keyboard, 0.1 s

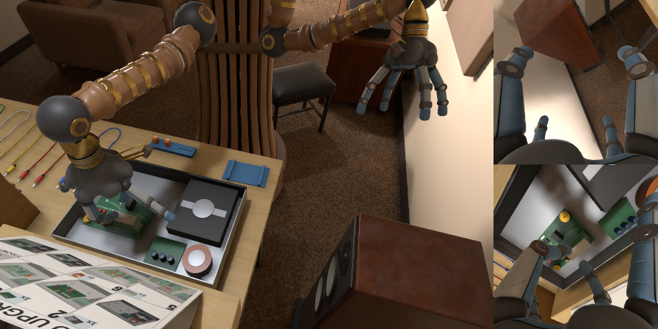R -312 627 373, 0 100 -1, -28 -1 -96, 28, tips 0 -24 178, 141 0 162, 0 23 177, -145 0 158. L 423 524 616, -2 82 -58, -100 0 2, 195, tips 0 110 179, 110 0 179, 0 -110 179, -110 0 179. Base. Camera 753, 0 78 63, 100 0 0

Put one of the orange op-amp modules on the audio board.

R> d3 r10 w18 x9 ring -1 0 0
